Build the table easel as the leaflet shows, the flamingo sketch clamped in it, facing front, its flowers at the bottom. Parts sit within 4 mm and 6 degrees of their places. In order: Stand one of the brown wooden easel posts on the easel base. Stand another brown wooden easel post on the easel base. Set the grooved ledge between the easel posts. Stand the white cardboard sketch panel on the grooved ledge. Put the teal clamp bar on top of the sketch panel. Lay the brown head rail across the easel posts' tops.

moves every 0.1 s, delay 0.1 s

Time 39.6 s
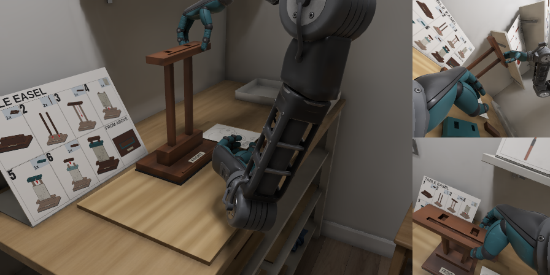C524 R490544502485596476412499548050t516512625i520577626m503576625r487576621e570511577 L524589438551499586586509449020t515471624i521436625m504435626r488436622e540509380

hold
hold
R500511500501499499500
R500522500
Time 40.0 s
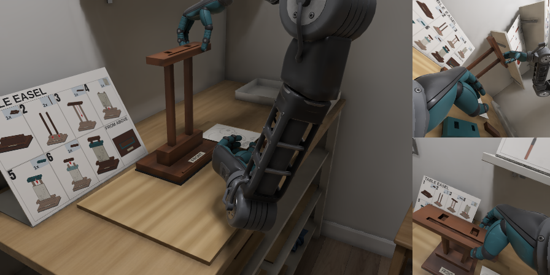C524 R490545502485596476412499548050t516512625i520577626m503576625r487576621e570511577 L524589438551499586586509449020t515471624i521436625m504435626r488436622e540509380

R501527500
R500528501500500500500
R500535501e504503497
R500541500t500545486e503503496
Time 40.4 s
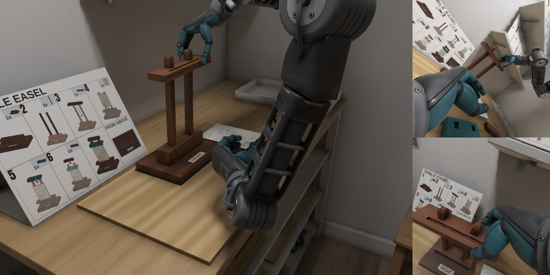C524 R490557502487596477412499547050t516512625i520577626m503576625r487576621e573512576 L524589438551499586586509449020t515471624i521436625m504435626r488436622e540509380

R501545500e504505493
R501546500e504506491
R501546500500500500500e502506489
R501545500e500506488
